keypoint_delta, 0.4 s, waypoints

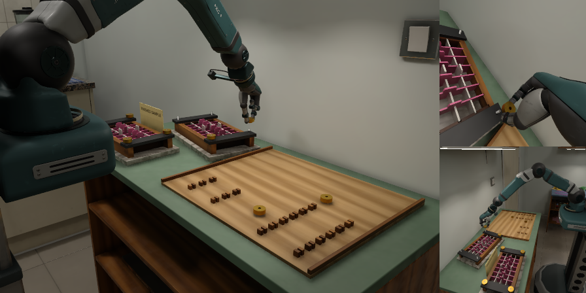R 94 319 1193, 0 100 0, 58 0 82, 10, tips 15 30 124, 15 66 125, 6 45 64. Base. Camera 1254, 0 33 94, 100 1 0

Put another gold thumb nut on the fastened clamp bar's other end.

R499502501507499509495499492t501511497i502490498m500500500 B500500500
